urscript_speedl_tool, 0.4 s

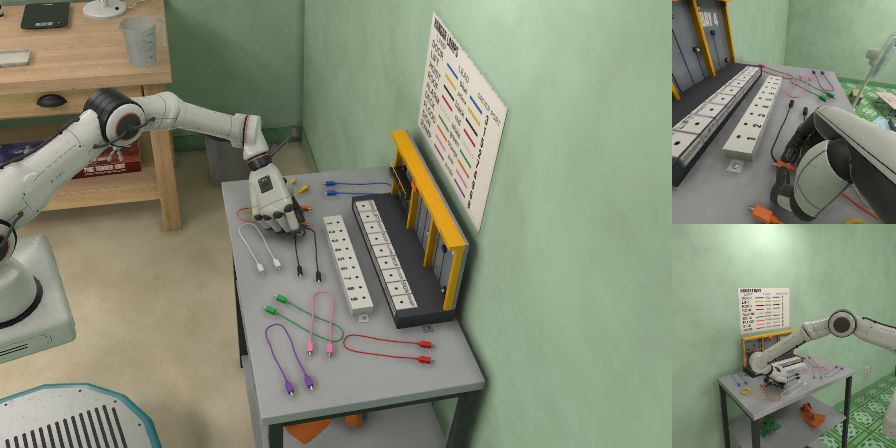R -35 1236 1416, 48 88 4, 7 0 -100, 0, tips 25 51 154, 26 79 156, 9 62 96, -14 58 86, -30 57 77. Base. Camera 2033, 3 65 76, 100 -4 0

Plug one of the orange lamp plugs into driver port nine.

speedl(in_tool([0.014, 0.000, -0.024, 0.00, 0.00, 0.00]), a=5)
rq_move(255)
set_thumb([-0.002, -0.004, 0.002])
set_index([-0.002, 0.002, 0.001])
set_middle([0.000, 0.003, -0.010])
set_ring([-0.002, 0.002, -0.009])
set_little([-0.002, 0.003, -0.010])
set_base([0.000, 0.000, 0.000])
